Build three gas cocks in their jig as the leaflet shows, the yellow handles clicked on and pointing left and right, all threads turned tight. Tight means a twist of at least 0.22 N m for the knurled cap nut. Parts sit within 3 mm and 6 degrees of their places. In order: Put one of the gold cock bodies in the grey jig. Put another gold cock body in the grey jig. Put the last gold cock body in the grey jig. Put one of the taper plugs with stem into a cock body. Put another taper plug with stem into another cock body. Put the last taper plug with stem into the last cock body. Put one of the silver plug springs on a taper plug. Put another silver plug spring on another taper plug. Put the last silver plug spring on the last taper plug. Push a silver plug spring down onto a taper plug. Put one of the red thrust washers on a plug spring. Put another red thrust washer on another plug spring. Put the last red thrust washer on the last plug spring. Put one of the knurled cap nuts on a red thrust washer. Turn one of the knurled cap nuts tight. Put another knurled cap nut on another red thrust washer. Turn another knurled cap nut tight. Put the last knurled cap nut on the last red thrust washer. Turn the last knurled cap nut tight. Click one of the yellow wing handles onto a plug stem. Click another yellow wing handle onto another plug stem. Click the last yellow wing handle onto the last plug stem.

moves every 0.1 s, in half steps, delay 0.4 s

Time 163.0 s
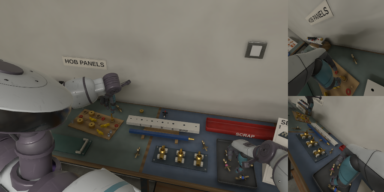C536 R597720416492599509482490598028t521524653i522591655m509554593e600622284 L446717513506600494567492427015t521467653i523418654m508446593e354673459

L501480503500560500500
L501482503500580500500e428450490
L502488501500592500500e420446484
L504492502501596498500e420448478
L504496502499596497500
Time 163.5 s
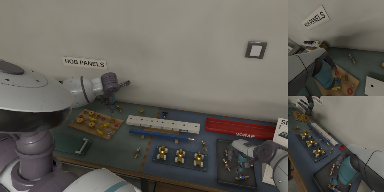C536 R597720417492599509482490598028t521524653i522591655m509554593e600622284 L446715513504600493555492417015t521467653i523418654m508446593e351671459

L503496503499596497500
L504498502499592497500
L503498503500588496500e465462490
L501498503500584496500
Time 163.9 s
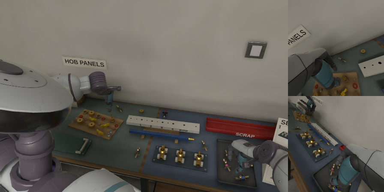C536 R597720416492599509482490598028t521524653i522591655m509554593e600622284 L446713514498600492493492401015t521467653i523418654m508446593e337661456

L501500503499580497500
L504502502499576497500
L504500502499576497500
L504502502498576499500e524506514
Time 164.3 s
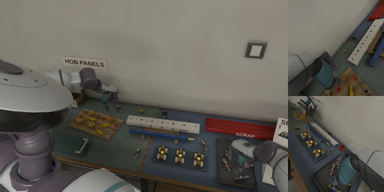C536 R597720416492599509482490598028t521524653i522591655m509554593e600622284 L447712514494600494434492425015t521467653i523418654m508446593e328654453

L504504502498580499500
L504504502498584499500
L504506500497590501500
L504510502497594501500
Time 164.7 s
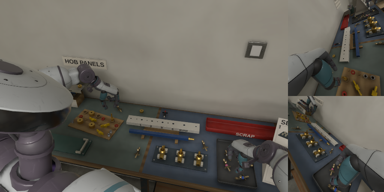C536 R597720416492599509482490598028t521524653i522591655m509554593e600622284 L447713515492600499404492471015t521467653i523418654m508446593e328652454

L504512502499590502500e580518533
L504518500499574502500e568512528
L504516500499552502500e554508520
L501516498498530504500
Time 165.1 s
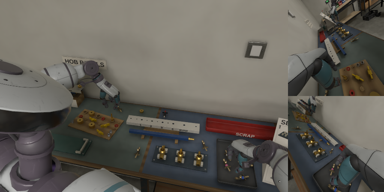C536 R597720416493599509482490598028t521524653i522591655m509554593e600622284 L448714515493600503406492532015t521467653i523418654m508446593e338656458

L500510500499514502500
hold
hold
hold
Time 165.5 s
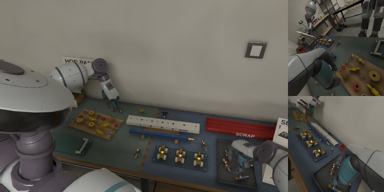C536 R597720416492599509482490598028t521524653i522591655m509554593e600622284 L448717515496600506430493571015t521467653i523418654m508446593e351659464

hold
Lt508496501i503504500m499505499
hold
hold
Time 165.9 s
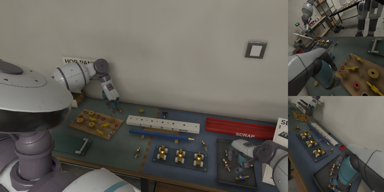C536 R597720417492599509482490598028t521524653i522591655m509554593e600622284 L448718515495600506433492574015t521467653i523418654m508446593e353659464

Li502502500m500504499
Li503501500m500504499
Lm500504499
Li502500500m500503501
hold
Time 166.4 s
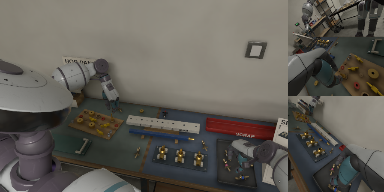C536 R597720416492599509482490598028t521524653i522591655m509554593e600622284 L448718515495600506433492574007t529463654i526422654m507451592e353659464

Li501500500
hold
hold
L498512499
L496524498
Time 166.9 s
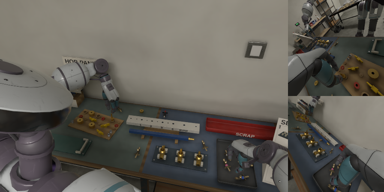C536 R597720416492599509482490598028t521524653i522591655m509554593e600622284 L448718515495600506433492574004t529463654i530423654m508456593e353659464

L496532498
L497528501
L499520502
L500512500
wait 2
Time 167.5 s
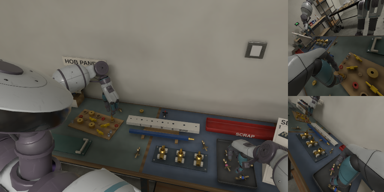C536 R597720416492599509482490598028t521524653i522591655m509554593e600622284 L448722515495600506433492574004t529463654i530423654m508456593e353661464

hold
hold
L498500499499500502500
hold
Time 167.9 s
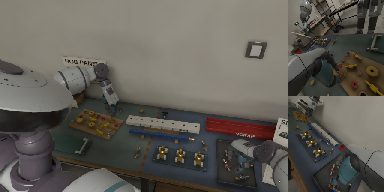C536 R597720416492599509482490598028t521524653i522591655m509554593e600622284 L448725515495600506433492574004t529463654i530423655m508456593e353662463

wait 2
Lt500489499i500511497
hold
Lt500489498i500511496
Lt501493499i500511496
Lt501490498i500510496
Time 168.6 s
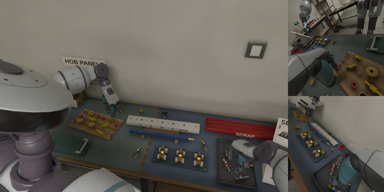C536 R597720416492599509482490598028t521524653i522591655m509554593e600622284 L447725515494600505433492574003t529463654i530423654m508456593e353662463

Lt501487497i500510495
Lt503485496i500510495
Lt503482494
Lt503482493
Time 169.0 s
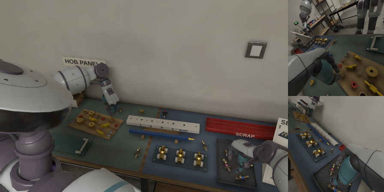C536 R597720416492599509482490598028t521524653i522591655m509554593e600622284 L447725515494600505433492574000t529454653i530434651m508456593e353662463

hold
Lt500495498
Lt499498499
Lt499509501i499496502
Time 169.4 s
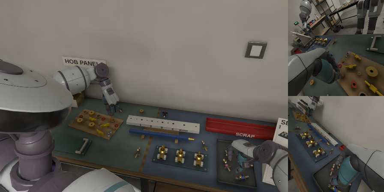C536 R597720416492599509482490598028t521524653i522591655m509554593e600622284 L447725515494600505433492574000t531448653i531436650m508456593e353662463

Lt499509501i499489504
Lt499509500
Lt500507500i499490502
Lt500504500i499495501
hold
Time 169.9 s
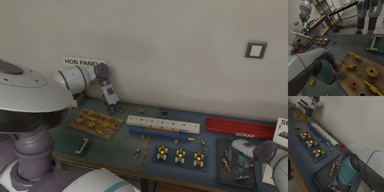C536 R597720416492599509482490598028t521524653i522591655m509554593e600622284 L447725515494600505433492574000t530454653i531435651m508456593e353662463

hold
hold
hold
hold
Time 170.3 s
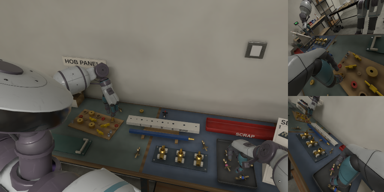C536 R597720416492599509482490598028t521524653i522591655m509554593e600622284 L447725515494600505433492574003t529462654i530422654m508456593e353662463

L500480500
L500462500502496501500
L502454501504472500500
L502464501509446499500e441476485
L501478503511426500500e427474477
L502488501513418501500
L504496502513416501500
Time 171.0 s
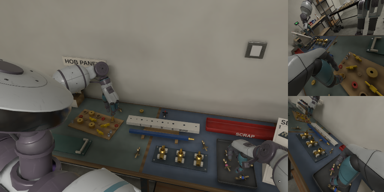C536 R597720417492599509482490598028t521524653i522591655m509554593e600622284 L447721515494600506432492573004t529463654i530422655m508456593e353661464

L506498502512416503500
L506498502511416505500e474498485
L507498503510418506500e491514490
L507500505510416508500
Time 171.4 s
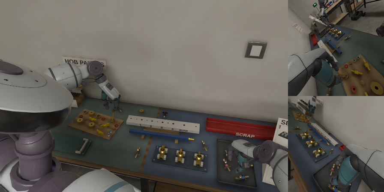C536 R597720416492599509482490598028t521524653i522591655m509554593e600622284 L448716516488599509407486533004t529463654i530422655m508456593e341656460

L506502507509414510500
L507500509506414511500
L507500509504414512500
L505504509500412515500
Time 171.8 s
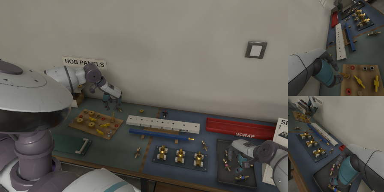C536 R597720416492599509482490598028t521524653i522591655m509554593e600622284 L448715516479598507405481474004t529463654i530422655m508456593e335655457

L503504508500412515500e573512528
L503506508498414514500
L502504512495414513500
L501510509493426512500e569520515
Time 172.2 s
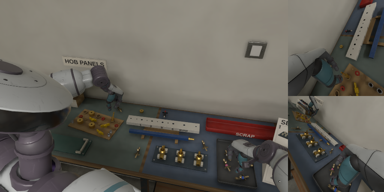C536 R597720416492599509482490598028t521524653i522591655m509554593e600622284 L449716517471595494439476424004t529463654i530422655m508456593e342660459

L500514506494442510500e554514511
L499514502497466507500
L500512500500484504500
hold
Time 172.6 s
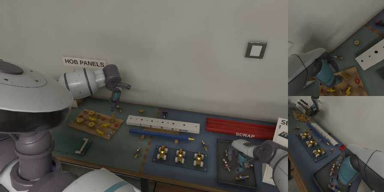C536 R597720416492599509482490598028t521524653i522591655m509554593e600622284 L449716518473592472497471404004t529463654i530422655m508456593e357664464

L500504500500500500500
hold
hold
L500500500t501500500
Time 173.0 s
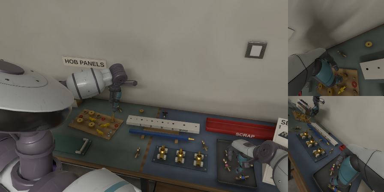C536 R597720417492599509482490598028t521524653i522591655m509554593e600622284 L450719518478590463525468409004t529463654i530422655m508456593e364666465

hold
hold
hold
hold
hold
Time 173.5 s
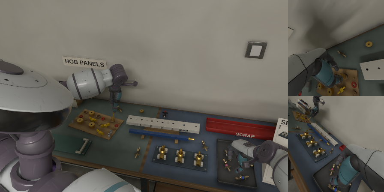C536 R597720416492599509482490598028t521524653i522591655m509554593e600622284 L450719518478590463525468409004t530463654i530422655m508456593e365666465

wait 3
L499506497
L500512496
L498520495497500501500
L496524494
L496524494
L496516494
L497508497
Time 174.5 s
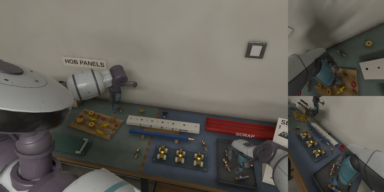C536 R597720416492599509482490598028t521524653i522591655m509554593e600622284 L449721518478590463525468409004t530463654i530422655m508456593e364667465

L499504497
hold
hold
hold
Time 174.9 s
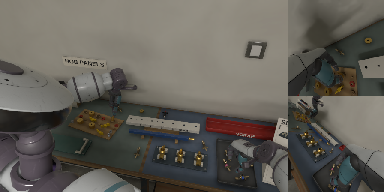C536 R597720417492599509482490598028t521524653i522591655m509554593e600622284 L449725517478590462526467409004t530463654i530422655m508456593e364669464

Lt500490499i500511496
hold
Lt500490499i500511496
Lt500493499i500508497
Lt501490498i501507498
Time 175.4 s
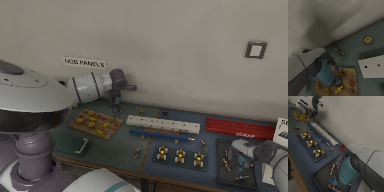C536 R597720416492599509482490598028t521524653i522591655m509554593e600622284 L449725516478590462525468409004t530463654i530422655m508456593e364669464

Lt501488498i501507498
Lt502488497i500507498
L500502500t502485496i499508497
Lt502483494i498510496
